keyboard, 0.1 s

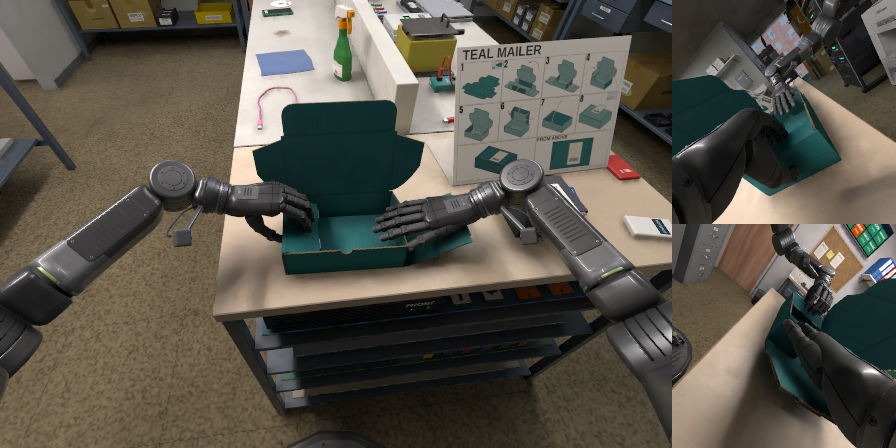R 174 544 414, -33 95 1, -94 -33 -9, 29, tips 55 104 74, 27 144 96, 4 153 102, -17 145 97, -40 123 85. L -84 488 406, 47 88 6, -88 47 -9, 48, tips 15 -15 124, 21 -78 125, 4 -79 125, -12 -79 122, -27 -81 109. Base. Head 0 48. Camera 542, 0 75 66, 100 0 0

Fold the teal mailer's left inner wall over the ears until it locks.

R> x4 thumb -1 0 -1 L> d2 f2 j4
